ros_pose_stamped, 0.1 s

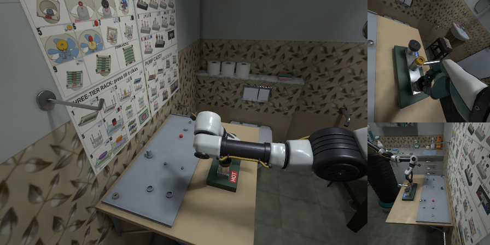R 459 -479 129, 0 -1 -100, -82 -57 0, 15, tips 13 31 124, 25 60 126, 6 62 125, -10 43 56, -22 42 51. Base. Camera 560 57 638, 9 -83 -55, -100 -8 -3
pose: {position: {x: 0.4593, y: -0.4791, z: 0.1290}, orientation: {x: 0.885, y: -0.466, z: 0.004, w: 0.003}}
gripper: {position: 0.0154}
thumb: {thumb_x: 0.0129, thumb_y: 0.0305, thumb_z: 0.1243}
index: {index_x: 0.0246, index_y: 0.0603, index_z: 0.1257}
middle: {middle_x: 0.0058, middle_y: 0.0615, middle_z: 0.1251}
ring: {ring_x: -0.0102, ring_y: 0.0430, ring_z: 0.0558}
little: {little_x: -0.0220, little_y: 0.0421, little_z: 0.0508}
base: {forward: 0.0000, left: 0.0000, turn_left: 0.000}

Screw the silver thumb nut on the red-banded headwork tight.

pose: {position: {x: 0.4599, y: -0.4794, z: 0.1297}, orientation: {x: 0.885, y: -0.465, z: 0.002, w: 0.000}}
gripper: {position: 0.0003}
thumb: {thumb_x: 0.0201, thumb_y: 0.0441, thumb_z: 0.1203}
index: {index_x: 0.0225, index_y: 0.0515, index_z: 0.1226}
middle: {middle_x: 0.0060, middle_y: 0.0565, middle_z: 0.1231}
ring: {ring_x: -0.0105, ring_y: 0.0430, ring_z: 0.0556}
little: {little_x: -0.0216, little_y: 0.0421, little_z: 0.0506}
base: {forward: 0.0001, left: -0.0002, turn_left: 0.000}
